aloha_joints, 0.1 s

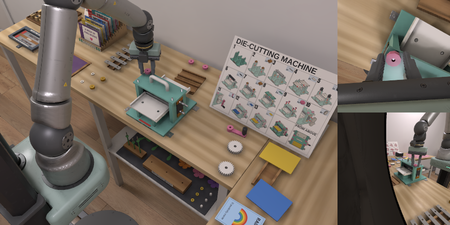R joints -17 27 -9 109 7 44 -27, 515 79 146, 0 1 -100, 52 -86 -1, 33. Torso joints 530. Camera -168 -634 981, 50 45 -74, 63 -78 -5
[-0.295, 0.474, -0.165, 1.910, 0.117, 0.767, -0.479, 0.30, 0.530]

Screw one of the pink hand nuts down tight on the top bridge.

[-0.192, 0.470, -0.038, 1.907, 0.033, 0.768, -0.912, 0.30, 0.530]
